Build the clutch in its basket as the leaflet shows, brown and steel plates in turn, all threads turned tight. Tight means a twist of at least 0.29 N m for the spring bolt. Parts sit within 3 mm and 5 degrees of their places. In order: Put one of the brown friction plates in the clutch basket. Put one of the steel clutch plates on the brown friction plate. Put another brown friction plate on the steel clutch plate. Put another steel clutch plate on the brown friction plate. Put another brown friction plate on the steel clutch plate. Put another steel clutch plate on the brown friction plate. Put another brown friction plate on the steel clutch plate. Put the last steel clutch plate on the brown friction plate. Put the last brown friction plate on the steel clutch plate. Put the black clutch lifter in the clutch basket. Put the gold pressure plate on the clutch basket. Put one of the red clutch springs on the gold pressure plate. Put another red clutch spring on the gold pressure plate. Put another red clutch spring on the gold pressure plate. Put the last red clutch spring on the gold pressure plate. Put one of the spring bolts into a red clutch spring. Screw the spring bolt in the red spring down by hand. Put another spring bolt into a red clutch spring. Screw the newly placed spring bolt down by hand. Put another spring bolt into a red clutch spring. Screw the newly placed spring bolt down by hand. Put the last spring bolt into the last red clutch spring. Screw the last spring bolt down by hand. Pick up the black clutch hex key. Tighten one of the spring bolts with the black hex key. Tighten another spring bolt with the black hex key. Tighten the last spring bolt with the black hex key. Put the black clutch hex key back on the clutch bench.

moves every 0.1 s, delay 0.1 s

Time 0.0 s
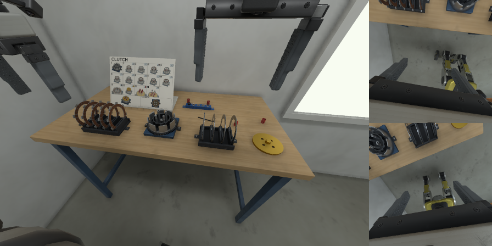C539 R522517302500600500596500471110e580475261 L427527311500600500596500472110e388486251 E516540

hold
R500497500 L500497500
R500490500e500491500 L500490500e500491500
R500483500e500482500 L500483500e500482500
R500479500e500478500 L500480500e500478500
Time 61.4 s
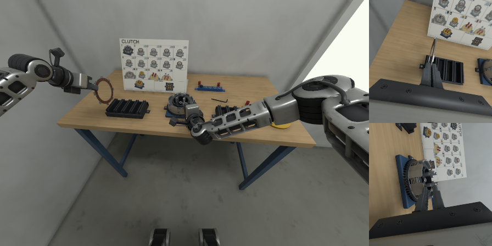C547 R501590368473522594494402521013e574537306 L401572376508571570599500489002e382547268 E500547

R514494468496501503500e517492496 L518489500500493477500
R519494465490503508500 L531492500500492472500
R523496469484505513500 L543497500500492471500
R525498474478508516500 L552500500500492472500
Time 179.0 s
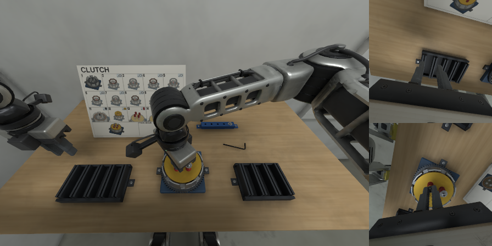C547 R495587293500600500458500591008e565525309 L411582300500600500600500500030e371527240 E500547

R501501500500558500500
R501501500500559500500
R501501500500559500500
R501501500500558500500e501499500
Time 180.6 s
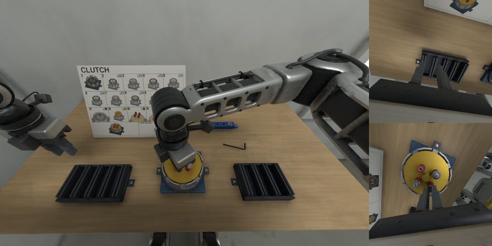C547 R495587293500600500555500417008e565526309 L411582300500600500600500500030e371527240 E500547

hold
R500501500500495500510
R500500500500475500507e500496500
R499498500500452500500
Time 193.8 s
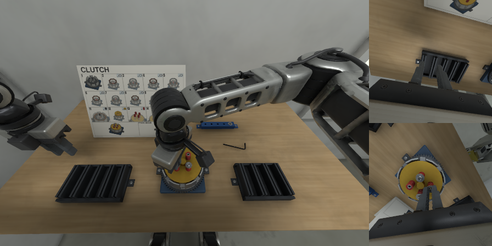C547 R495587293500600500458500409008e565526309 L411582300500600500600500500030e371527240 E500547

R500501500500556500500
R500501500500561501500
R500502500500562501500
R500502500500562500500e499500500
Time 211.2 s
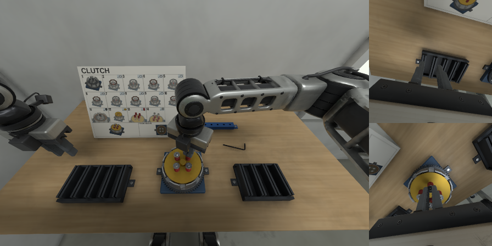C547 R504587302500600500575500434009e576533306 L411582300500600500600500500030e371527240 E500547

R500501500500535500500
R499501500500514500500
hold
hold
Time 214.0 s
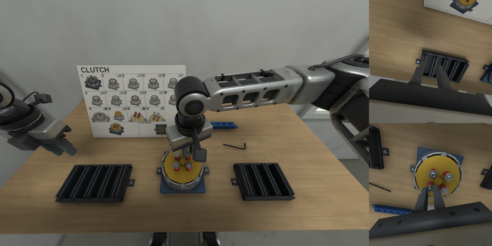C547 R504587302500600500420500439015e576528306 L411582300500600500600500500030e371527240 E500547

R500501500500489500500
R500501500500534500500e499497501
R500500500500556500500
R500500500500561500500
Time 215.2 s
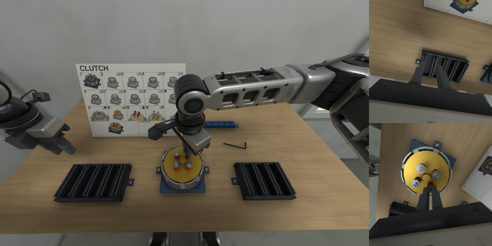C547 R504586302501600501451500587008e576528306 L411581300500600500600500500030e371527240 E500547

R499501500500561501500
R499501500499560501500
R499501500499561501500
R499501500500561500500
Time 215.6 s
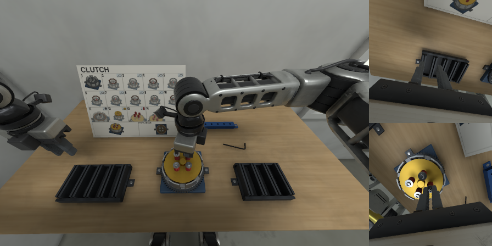C547 R504587302500600500547500588008e576531306 L411582300500600500600500500030e371527240 E500547

R499501500500561500500
R499501500500561501500e501503499
R499501500500561501500 Le500500500
R499501500500561501500e500502500
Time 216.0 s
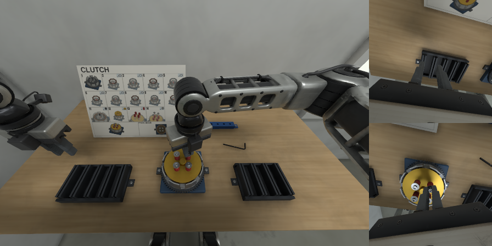C547 R504588302501600500596500529008e576533306 L411582300500600500600500500030e371527240 E500547

R499501500500561501500
R500501500500561501500
R500501500500561501500
R500501500500557500500
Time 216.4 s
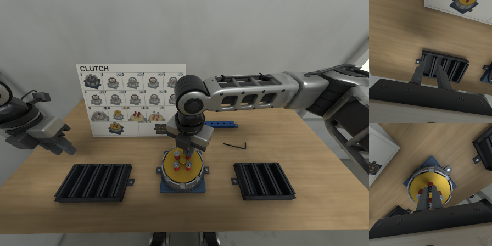C547 R504587302500600500582500443008e576533306 L411581300500600500600500500030e371527240 E500547

R500501500500536500500
R500501500500514500500
hold
hold
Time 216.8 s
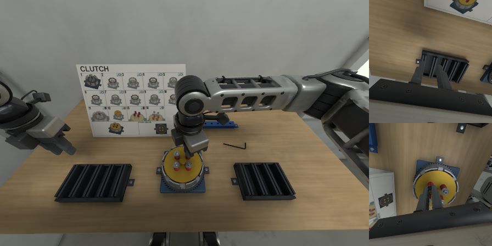C547 R504587302500600500540500409008e576534306 L411581300500600500600500500030e371527240 E500547

R500500500500474500510
R500499500500449500506e500494500
R500498500500440500500
R500498500500440500500
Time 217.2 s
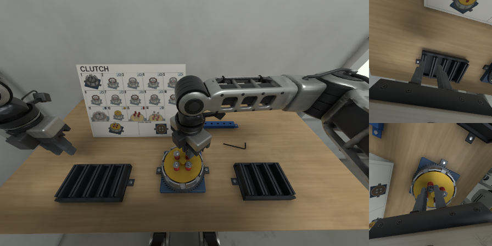C547 R504587302500600500570500429014e576534306 L411582300500600500600500500030e371527240 E500547

R500500500500439499500
R500500500500439500500
R500500500500439500500e500493501
R500500500500439500500 Le500502500
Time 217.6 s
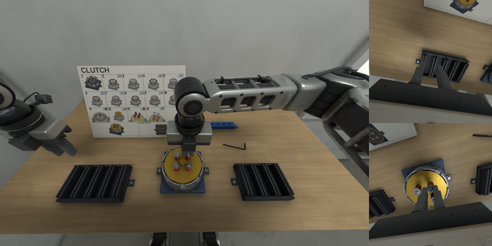C547 R504587302500600499598500521014e576532306 L411582300500600500600500500030e371528240 E500547

R500499500500439500500
R500499500500439500500
R500501500500439500500
R500500500500439500500
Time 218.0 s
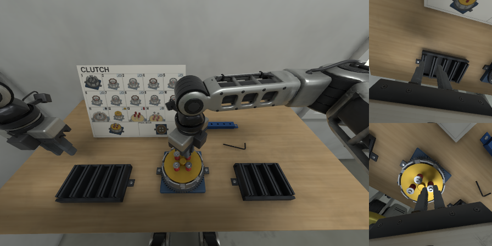C547 R504587302500600499545500589014e576530306 L411582300500600500600500500030e371527240 E500547

R500500500501439500500
R500500500501439500500
R500500500500440500500
R500500500500440499500e499494501
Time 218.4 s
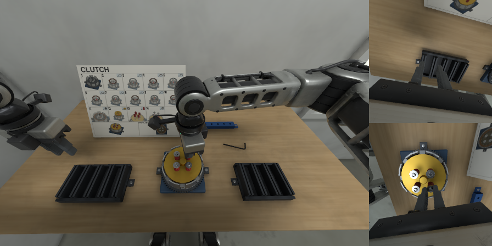C547 R504587302500600500468500595014e576530306 L411582300500600500600500500030e371527240 E500547

R500500500500439499500 Le500500500
R500500500500439500500
R500499500500439500500
R500501500500439500500
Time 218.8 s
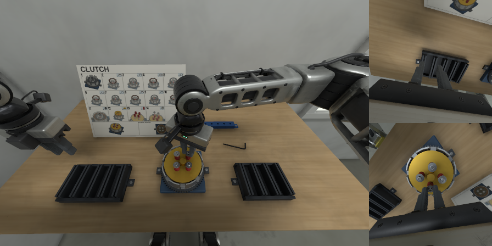C547 R504587302500600500403500525014e576528307 L411582300500600500600500500030e371527240 E500547

R500500501500439500500
R500501500500439500500
R500501500500439500500
R500502500500447500485
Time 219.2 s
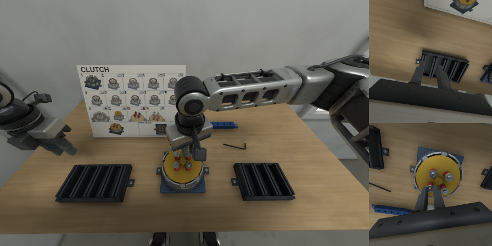C547 R504587302500600500420500439014e576528306 L411582300500600500600500500030e371527240 E500547

R500501500500489500500e501499500
R500501499500534500500
R500501499500557500500
R500501499500561500500e501502500
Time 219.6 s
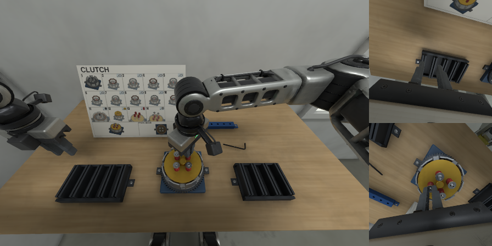C547 R504587302500600500426500433009e576528306 L411582300500600500600500500030e371527240 E500547

R500501499500561501500
R500501499500561501500
R500501499500561500500e499503500
R500501499499561500500
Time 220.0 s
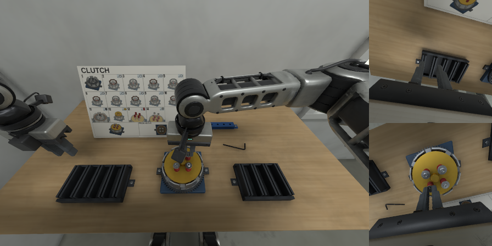C547 R504588302500600501401500516009e576530306 L411582300500600500600500500030e371527240 E500547

R500501499499561500500e501502500
R500501499499561501500
R500501499500561500500
R500501499500561500500e499503500
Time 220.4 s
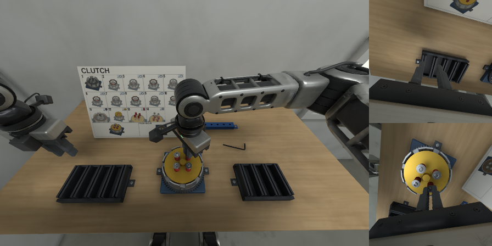C547 R504588302500600500451500587009e576531306 L411583300500600500600500500030e371527240 E500547

R499501499500561500500
R499501499500561501500e500502500
R499501499500561501500
R500501499499561501500
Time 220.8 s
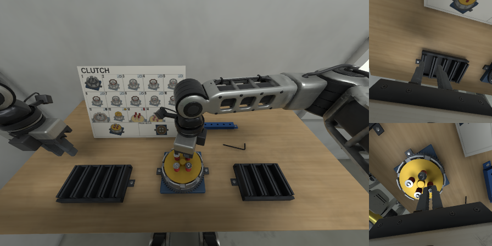C547 R504588302500600500538499593009e576532306 L411582300500600500600500500030e371527240 E500547

R500501499499561501500
R499501500500561501500e500501500
R499501500500561500500
R499501500500561500500
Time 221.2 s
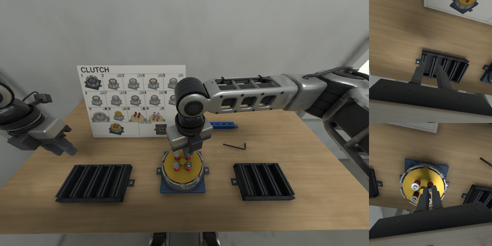C547 R504587302500600500596500528009e576533306 L411582300500600500600500500030e371527240 E500547

R500501500500561501500
R500501500500561501500
R500501500500561501500
R500501500500557501500e500504499
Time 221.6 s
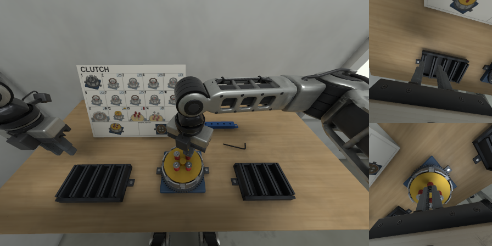C547 R504587302500600500582500443009e576534306 L411581300500600500600500500030e371527240 E500547

R500501500500536500500
R500501500500513500500
hold
hold
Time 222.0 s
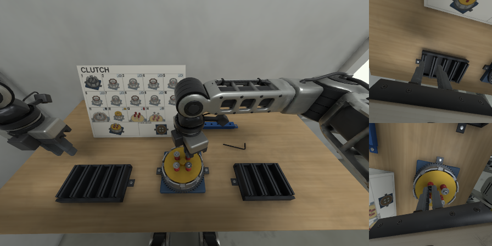C547 R504588302500600500541500409009e576536306 L411582300500600500600500500030e371527240 E500547

R500501500500500500510
R500501500500500500507
hold
R500500500
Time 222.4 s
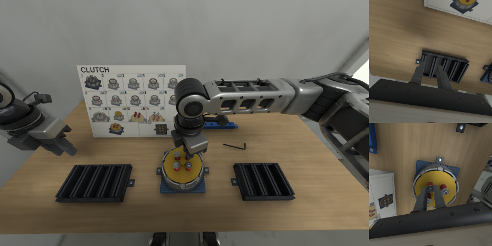C547 R504588302500600500540500409016e576536306 L411582300500600500600500500030e371527240 E500547

R500496500
R500489500
R505485502500491500507
R514485506500476500500
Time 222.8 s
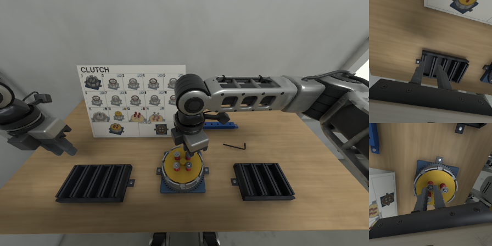C547 R505584302500600500545500411022e577534306 L411582300500600500600500500030e371527240 E500547

R524493511500462500500
R531507515500453500500
R534518516500449499500
R535521516500449499500e532504484
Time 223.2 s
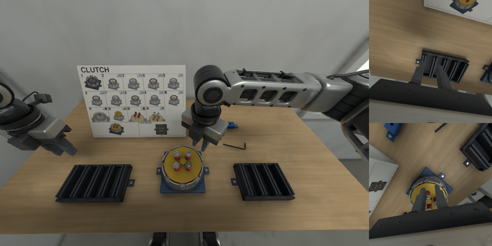C547 R515585307500600500585500447023e585533303 L411582300500600500600500500030e371527240 E500547

R535521516500449500500e530502483
R535521516500448500500e529502482
R535521516500448499500e524503483
R534520516500448499500e521501484
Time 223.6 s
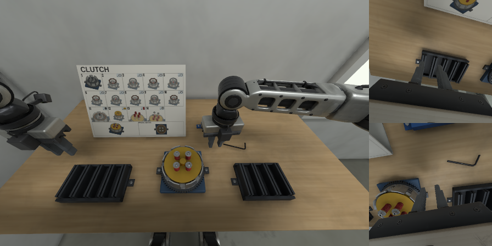C547 R530593314500600500598501519023e598535296 L411582300500600500600500500030e371527240 E500547

R534521516500448500500
R535521517500448500500
R532519515500452499500
R527516512500459499500
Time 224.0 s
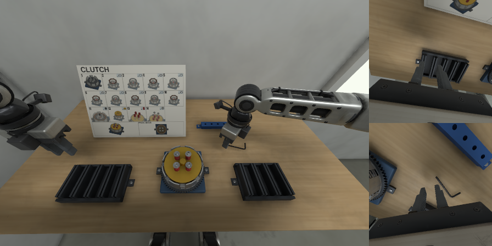C547 R546603322500600499552500586023e608536287 L411582300500600500600500500030e371527240 E500547

R518510508500472500500
R508505504501487500500
R502501501
hold
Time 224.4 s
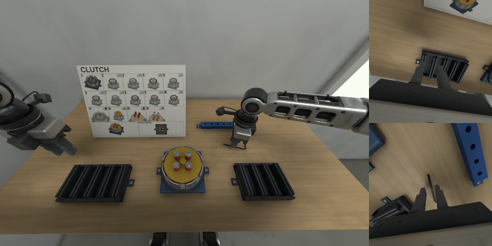C547 R551606324500600500528500596023e610537285 L411582300500600500600500500030e371527240 E500547

R500500500500500500500
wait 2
R499505501 L517497503500500497492
R499511501499501500500 L537493506500500493500
R500514501 L554490510500500490500e514553539
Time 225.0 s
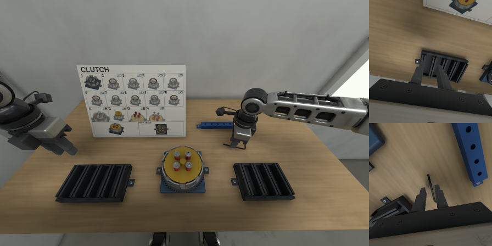C547 R551607324500600500528500596023e610537285 L414581300502600500600498500028e371531242 E500547

R501512501 L564488512500500488500e520541548
R500507500 L569487512500500487500e523526550
R500502500501500500477 L570487512500500486500e524514548
L570486512500500486500e528512547
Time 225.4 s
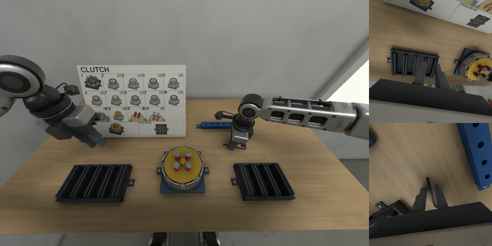C547 R551612324500600499529501596023e609539286 L443576305520598500598480500022e382550266 E500547

R500500500500500500500 L569486512500500486500
L570486512500500486500
R500498500 L570486512500500486500
R499488500500503501500 L569486512500500486500
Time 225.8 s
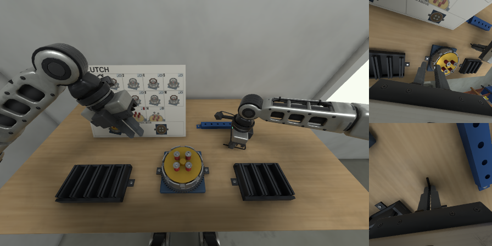C547 R551612324500600500529500596004e609539286 L473570310539592500592461500022e398556284 E500547

R497477500500507502500 L569486512501499486500
R495477499499518506500e507489495 L569485512501499486500
R495482499498529509500 L566486512500500486500
R494486499497535511500 L553489510500500488500
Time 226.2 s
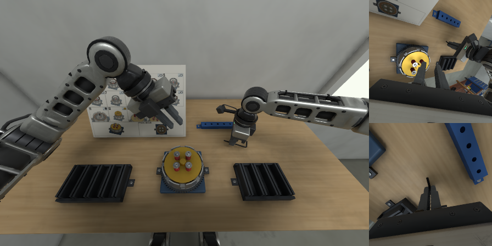C547 R550605324496600500541502591004e611536285 L499564315554584500584446500022e413558294 E500547

R493487499495536511500 L538492507500500491500
R491487498494535511500 L520495505
R491487498493535511500
R491487498491535511500
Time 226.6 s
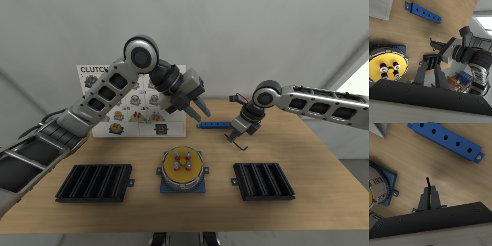C547 R547599324480598500580517558004e615536280 L516560318564577499577436500022e425559298 E500547

R491487498489534511500
R490487498488534511500e505498493
R489488498487534511500e505497493
R489488498486533511500e505497493
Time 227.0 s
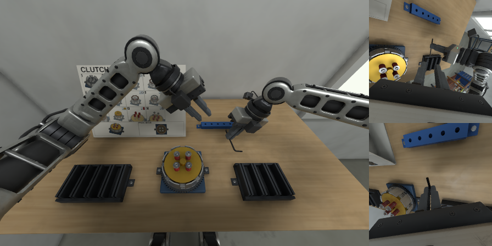C547 R542592323462593500593538501004e618536276 L516560318564577499577436500022e425560298 E500547

R489488498484532511500
R489487498483531511500
R490488498482531511500
R490488497481530511500
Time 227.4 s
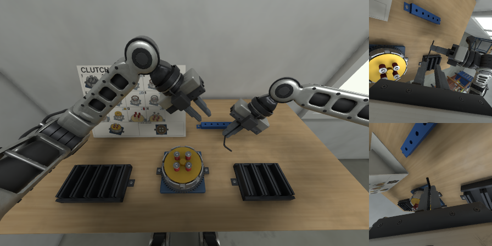C547 R538588322449586500578545456004e619536274 L516561318564577499577436500022e425560298 E500547

R489488498479529511500
R489488498478528511500
R489487498477528511500
R489487497476527511500
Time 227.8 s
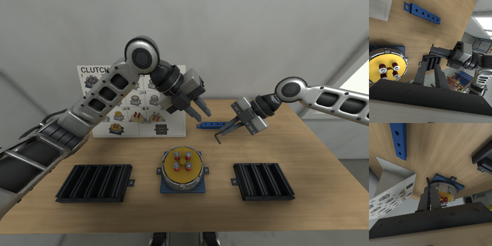C547 R534583321436577500542535417004e621536271 L516561318564577499577436500022e425560298 E500547

R490487497476524511500
R490487498479519509500
R490488498485514506500e500495501
R493492498492507503500
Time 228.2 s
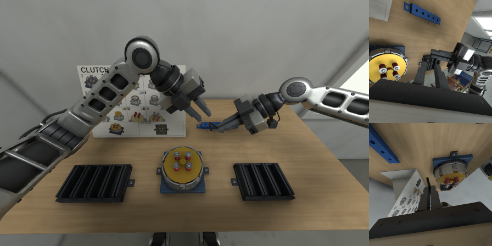C547 R529576320424565500504504400004e622536270 L516561318564577499577436500022e425560298 E500547

hold
hold
hold
L506507499
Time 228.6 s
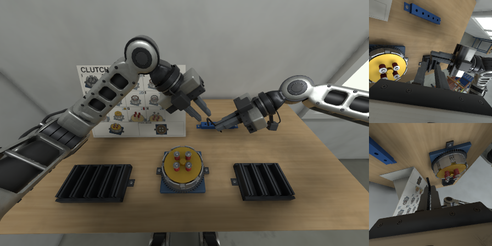C547 R528575320423564500500500400004e622535270 L516560318564577499577436500022e425560298 E500547

L512514499
L514516500
L512514501
L511514500501499500500
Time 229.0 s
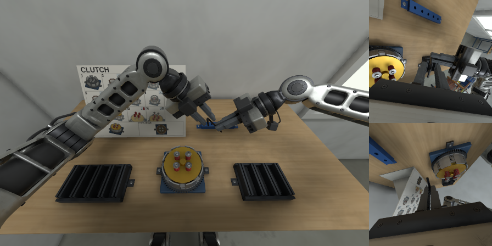C547 R528575320423564500500500400004e622535270 L521566318564577499577436500022e427562298 E500547

L510512500
L506507500
L502502500
hold
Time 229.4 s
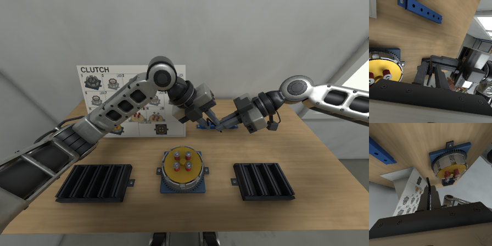C547 R528575320423564500500500400004e622535270 L524570318564577500577436500022e430564297 E500547

L500500500500500500478
hold
hold
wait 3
R500500500500500500518
